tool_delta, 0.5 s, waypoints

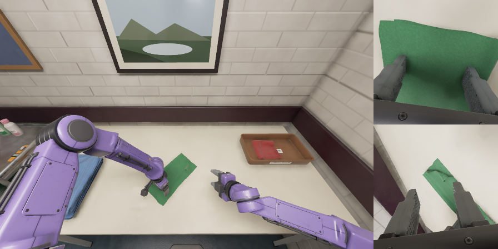R 129 606 287, -32 67 67, 1 71 -71, 48. L -140 745 299, 0 100 0, -75 0 66, 80. Base. Head 0 43. Camera 759, 0 68 73, 100 0 0

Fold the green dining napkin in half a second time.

R500500500 L530437502499500461501 E500500
